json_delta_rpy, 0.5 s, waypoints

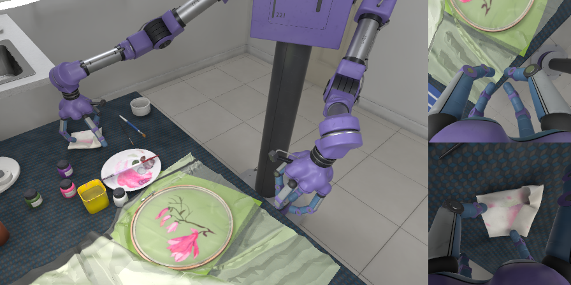R 507 -760 23, 0 -1 -100, 94 -34 0, 81, tips 0 -50 178, 145 0 158, 0 50 179, -145 0 159. L 690 100 145, 6 -29 -96, -56 -80 21, 35, tips 0 27 179, 27 0 179, 0 -27 179, -26 0 179. Camera 1280 70 844, -72 -23 -66, -32 95 1

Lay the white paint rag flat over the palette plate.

{"right": {"position": {"x": 0.5, "y": 2.0, "z": -6.2}, "grip": 0.46, "thumb": {"thumb_x": 0.0, "thumb_y": -5.8, "thumb_z": 0.4}, "index": {"index_x": 0.3, "index_y": 0.0, "index_z": -0.3}, "middle": {"middle_x": 0.1, "middle_y": 5.9, "middle_z": 0.3}, "ring": {"ring_x": -0.9, "ring_y": 0.0, "ring_z": -1.2}}, "left": {"position": {"x": -0.6, "y": 0.1, "z": -0.4}, "thumb": {"thumb_x": 0.0, "thumb_y": -0.5, "thumb_z": -0.2}, "index": {"index_x": 0.4, "index_y": 0.4, "index_z": -0.2}, "middle": {"middle_x": 0.0, "middle_y": 0.3, "middle_z": 0.0}, "ring": {"ring_x": 0.1, "ring_y": 0.2, "ring_z": -0.4}}}
